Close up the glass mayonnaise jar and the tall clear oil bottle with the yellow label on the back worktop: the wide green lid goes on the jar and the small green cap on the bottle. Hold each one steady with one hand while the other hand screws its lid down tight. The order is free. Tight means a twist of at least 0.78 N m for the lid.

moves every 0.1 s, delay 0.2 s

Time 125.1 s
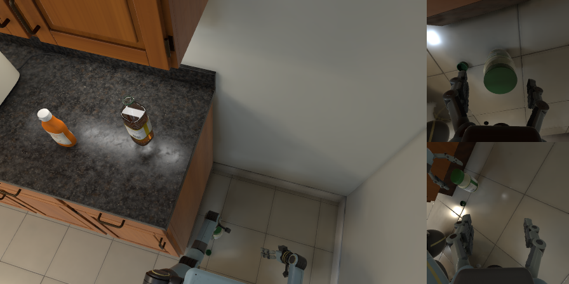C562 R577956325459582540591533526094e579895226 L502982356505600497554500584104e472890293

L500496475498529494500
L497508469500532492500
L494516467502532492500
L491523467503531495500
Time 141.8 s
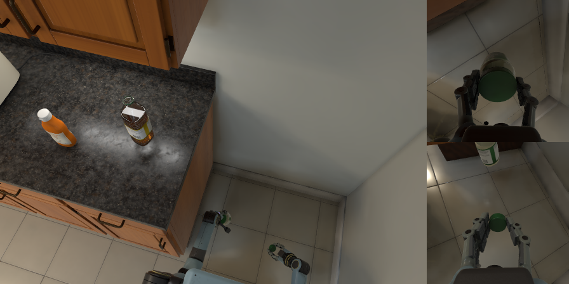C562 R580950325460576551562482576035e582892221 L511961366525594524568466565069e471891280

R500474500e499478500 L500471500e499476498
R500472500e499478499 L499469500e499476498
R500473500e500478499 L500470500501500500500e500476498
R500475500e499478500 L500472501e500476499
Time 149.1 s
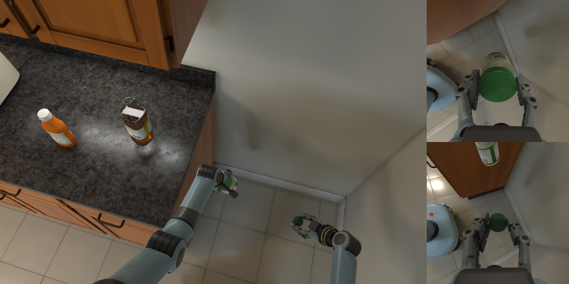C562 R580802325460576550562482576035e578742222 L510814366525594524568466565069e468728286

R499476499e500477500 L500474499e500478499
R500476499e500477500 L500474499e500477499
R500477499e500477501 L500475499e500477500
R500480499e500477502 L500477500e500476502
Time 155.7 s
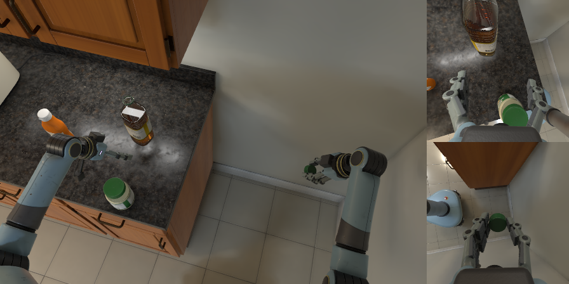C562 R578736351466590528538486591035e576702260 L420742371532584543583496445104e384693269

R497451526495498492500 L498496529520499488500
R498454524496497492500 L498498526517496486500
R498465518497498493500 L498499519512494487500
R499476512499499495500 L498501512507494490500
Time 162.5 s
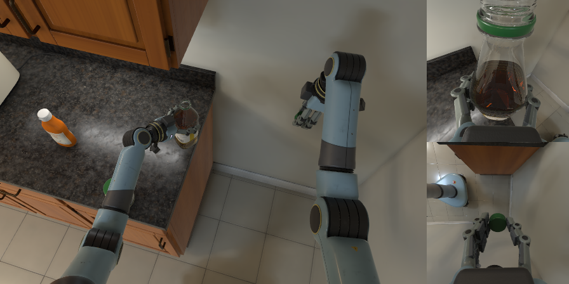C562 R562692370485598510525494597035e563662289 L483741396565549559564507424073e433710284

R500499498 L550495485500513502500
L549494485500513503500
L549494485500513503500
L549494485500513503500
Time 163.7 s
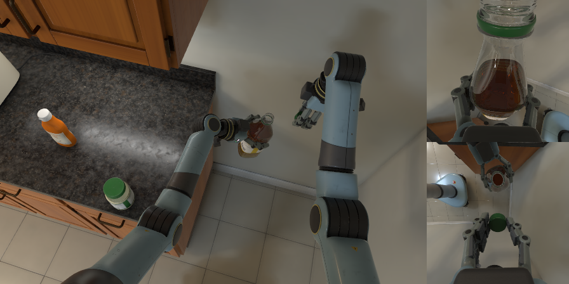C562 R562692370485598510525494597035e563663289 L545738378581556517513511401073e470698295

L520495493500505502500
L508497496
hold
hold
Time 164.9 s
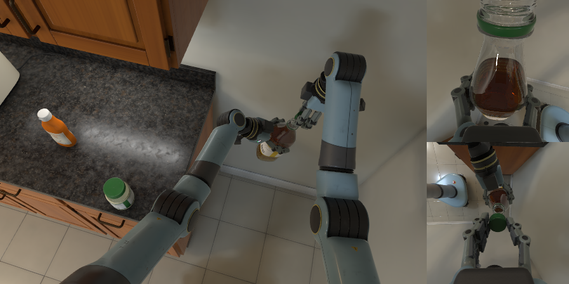C562 R562692370485598510525494597035e563663289 L560737374580559506500510401073e479687300

R498503500
R496508502
R495512503
R495512502
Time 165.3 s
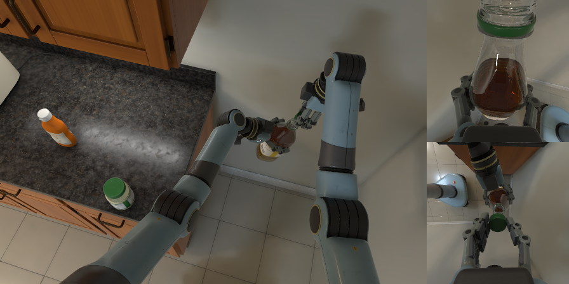C562 R562693370485598510525494597035e563663289 L560737374580559506500510401073e479687300

R496510501
R498507500501497500500 L499497499
R500504499503483498500
R500502498505469497500
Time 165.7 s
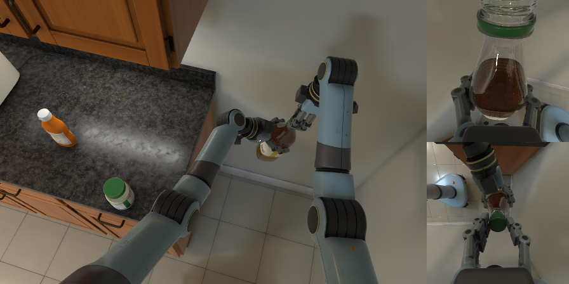C562 R560698371485598510525494597035e562663289 L560737374580559506500510401073e479687300

R499500498506461496500
R499500497506459496500
R498499498506458496500
R498499499506459496500
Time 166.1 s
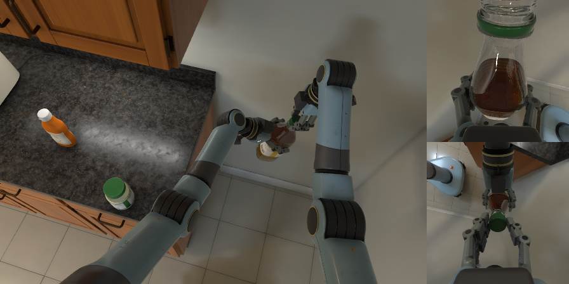C562 R560699371485598510488488599035e562664289 L560737374580559506500510401073e479687300

R499499501507459496500
R501499501507459496500
R502499499507459495500
R502500497506461496500
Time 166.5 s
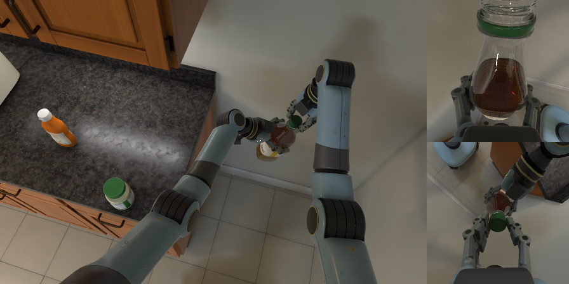C562 R560700371485598510435483574035e562664289 L560737374580559506500510401073e479687300

R500501497504475497500
R499501498501490499500
hold
R499499499500500500500
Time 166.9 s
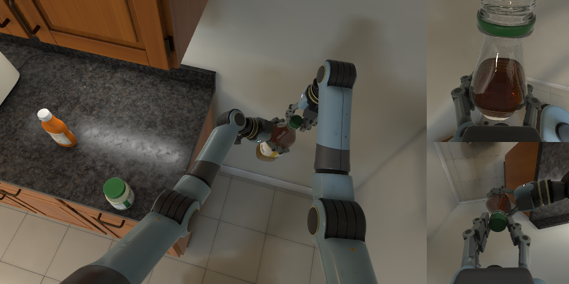C562 R560700371485598510407483531035e562664288 L560737374580559506500510401073e479687300

hold
hold
R499501499
R499503499
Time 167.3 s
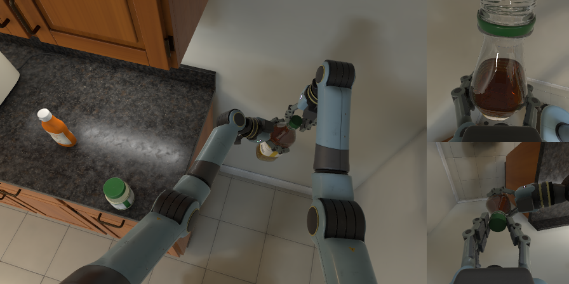C562 R560700371485598510406483530035e562664289 L560737374580559506500510401073e479687300

R499505499
R499504499500502500500
R499503499498515501500
R499502499496530502500
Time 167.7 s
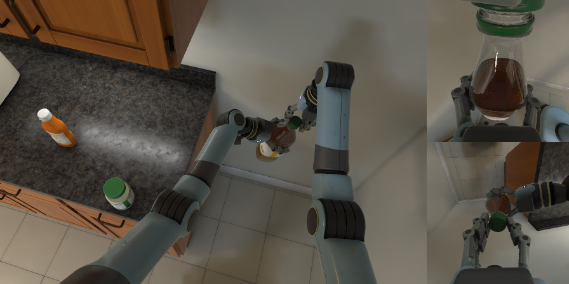C562 R560702372485598510406482530035e562664288 L560737374580559506501510400073e479687301

R499502499493544504500
R500502499492552505500
R500502499492557505500
R500502498491558505500
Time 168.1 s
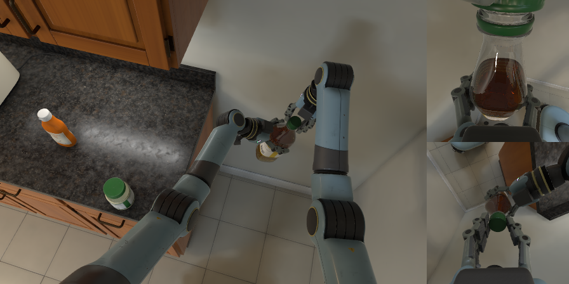C562 R560702372485598510424482562035e562664288 L560738374580559506500509400073e479687301

R499502498491558505500
R499502498491558506500
R499503498491558506500
R500502499491558506500
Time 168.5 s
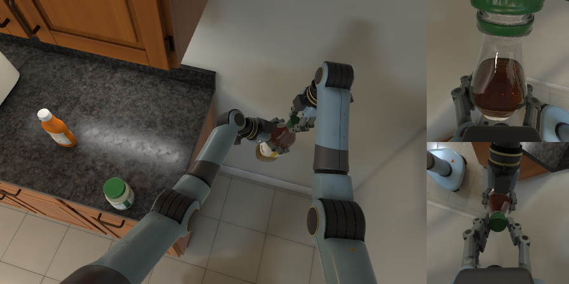C562 R560702372485598510494489599035e562664288 L560737374580559506500510400073e479687301

R500502499491558505500
R499502498492559505500
R499503498492559505500
R499503498492558505500
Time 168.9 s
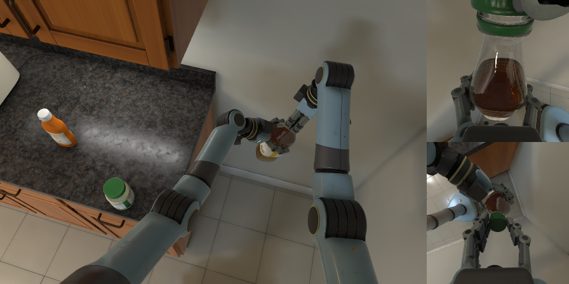C562 R560702372484598509568504573035e562663289 L560737374581559506500510401073e479687301

R500502499491558505500
R500502499491558505500
R500502499491558504500
R499502498491559504500
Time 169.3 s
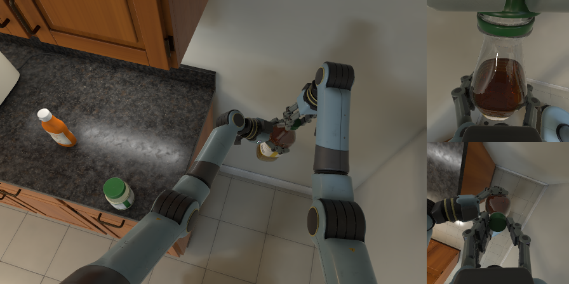C562 R560702372484598510599516499035e562664288 L560737374581558506500510401073e479687300

R499502498491559504500
R499503498491558505500
R500503498490558505500
R500502498490558505500
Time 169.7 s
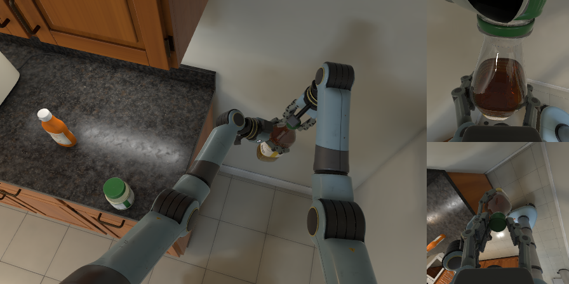C562 R560702372484598511565518426035e562665288 L560737374581558506501509400073e479687301

R499502498490558505500
R499502498491557505500
R499502498492552505500
R499502498493546504500
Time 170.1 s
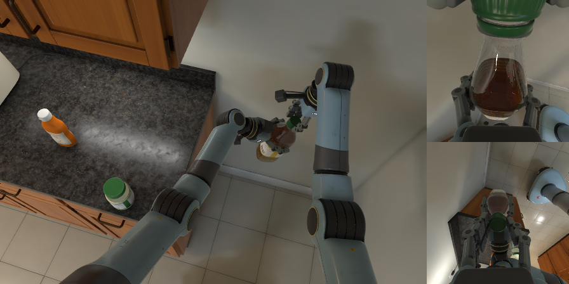C562 R560702372485598510490509401035e562664288 L560737374581559505500509400074e479687301

R499502498494538504500
R499502498495530503500
R499501499497518502500
hold
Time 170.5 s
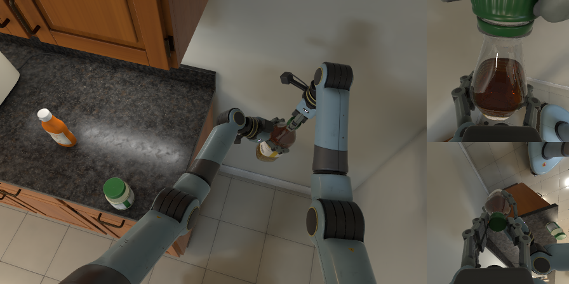C562 R560702372485598510433498426036e562664288 L560737374580559505499510400074e479686301

R499501499500504500500
hold
hold
R500501498496524503500
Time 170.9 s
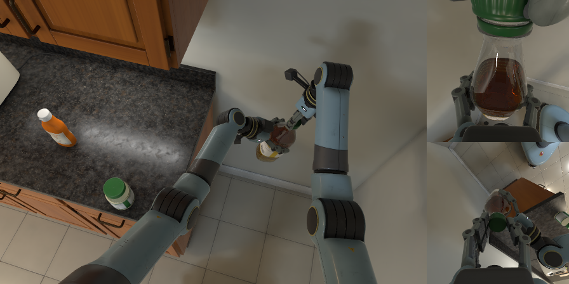C562 R560702372485598510423495436035e562664288 L560737374580559505499509400074e479686301

R500501498494543504500
R500501499495536504500
hold
R499501499499505500500
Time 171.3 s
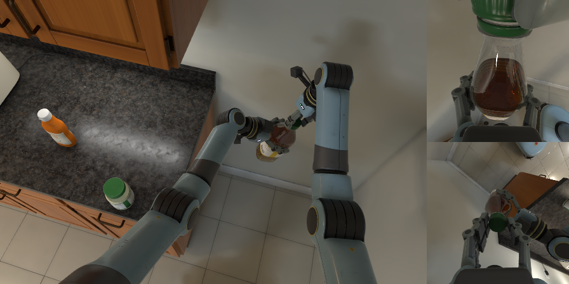C562 R560702372485598510409490460036e562664288 L560737374580559505499510400074e479686301

hold
hold
R500501498500502500523
hold
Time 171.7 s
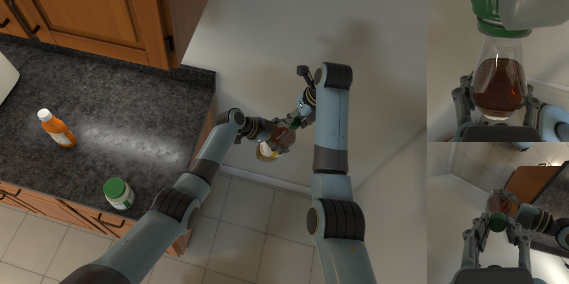C562 R560703372485598510405489472035e562664288 L560737374581559505499509400074e479686301

hold
hold
hold
hold
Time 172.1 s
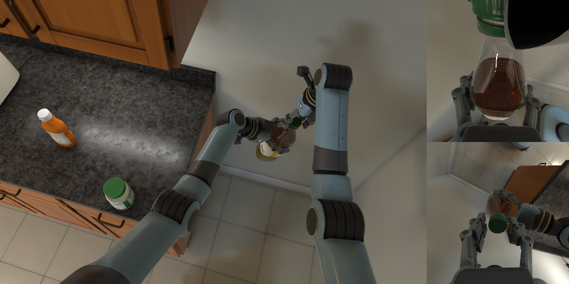C562 R560703372485598510404488473054e562665288 L560737374580559506501510401074e479687300

hold
hold
R500493498
R501487497
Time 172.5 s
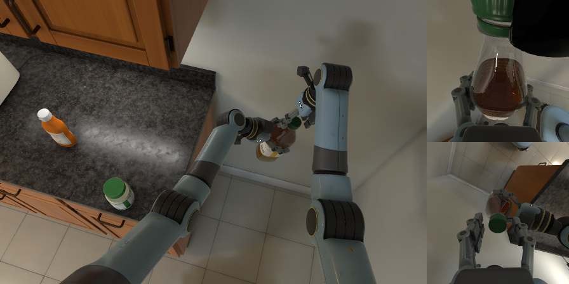C562 R560703372485598510404488474058e562665288 L560737374580559506500510401074e479687300

R503478497 L497497500
R504473496 L494497501501499500500
R503475496 L483498504501496499500
R501483496 L472500506501493499500
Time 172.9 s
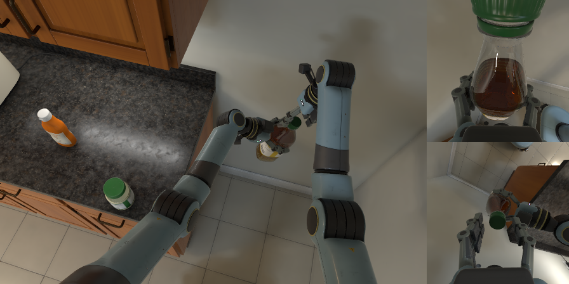C562 R560699371485598510404489474058e562664289 L560737374580559506500510401074e479687300

R500490498 L459500509500490498500
L453499512501489497500
L449501513501488497500
L450501513501487497500
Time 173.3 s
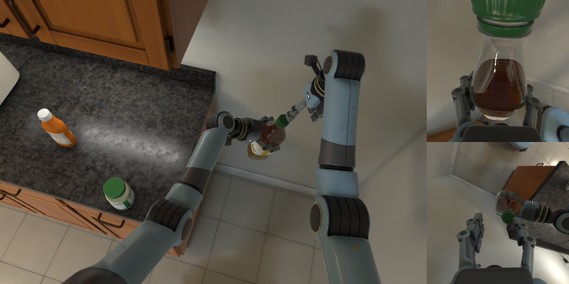C562 R562691370485598510404488474058e563661289 L550737377580558514510511401074e473696296

L450500513500487497500
L449500513500487497500
L449500513501488497500
L449501513501488497500
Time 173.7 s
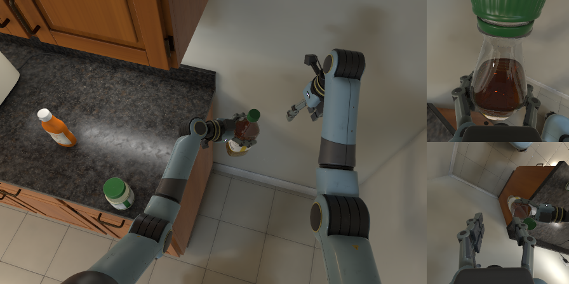C562 R562691371485598510404488474058e563661290 L529739383579554529528510405074e461705290

L449500513500487498500
L449501513500487498500
L449500512500488498500
R500499498 L449500512500488498500
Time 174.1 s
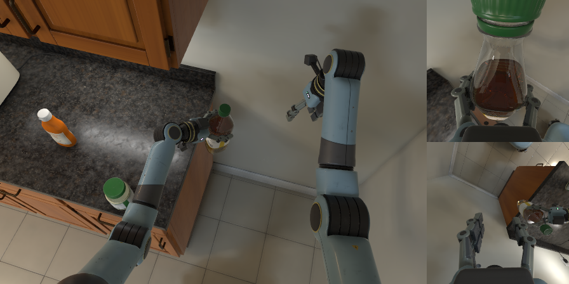C562 R561691371485598510404488474058e563661290 L508740389575551543545509411074e447709287

L449500512500488498500
L449500513500487498500
L449501512500487498500
L450501512500488498500
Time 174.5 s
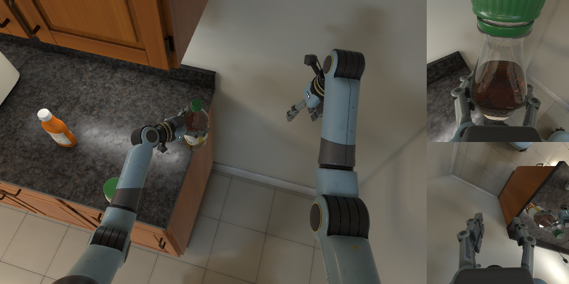C562 R561691370485598510404488474058e563661289 L487741394568549555560507420074e434710285

L449502512499489499500
L449501512499488499500
L449501512499488499500
L449502512499489498500
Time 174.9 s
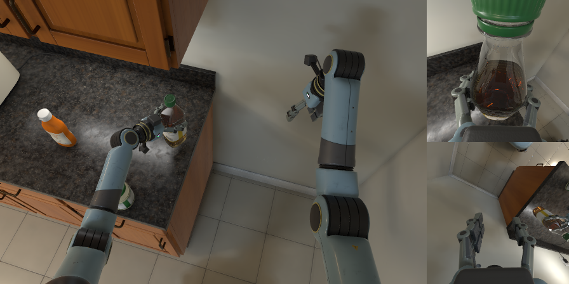C562 R561691370485598510404488474058e563661289 L466743400559547566573505432074e424709284

L449503512499489498500
L451503511499490499500
L460507509499492500500
L470511507499494500500
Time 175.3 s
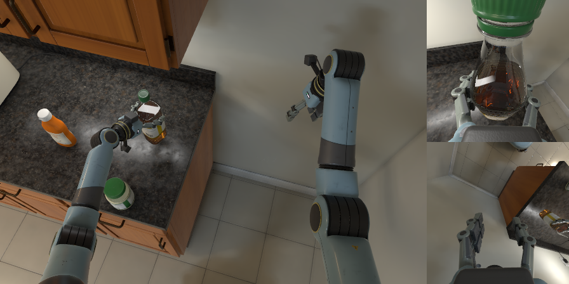C562 R561691370485598510404489474058e563661289 L445744406549547574583501444074e415705285

L483516503499496500500
L493515501500498500500
L499511499
L501507499500499500525
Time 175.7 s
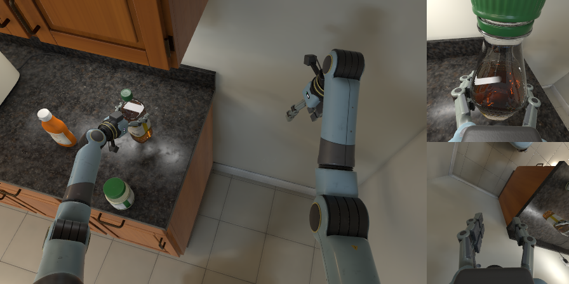C562 R561691370486598510404489474058e563661289 L432749409542547578588500452074e413702288

hold
hold
hold
hold
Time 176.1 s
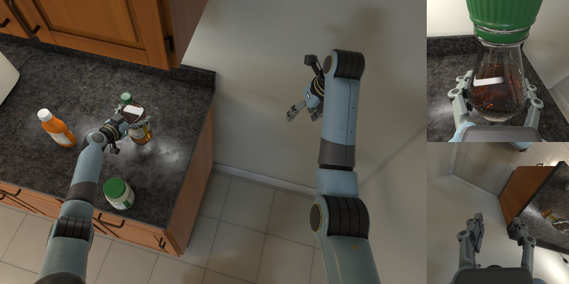C562 R562691370486598510404489474058e563661289 L432753410541546578588500453092e415702289

hold
hold
hold
hold
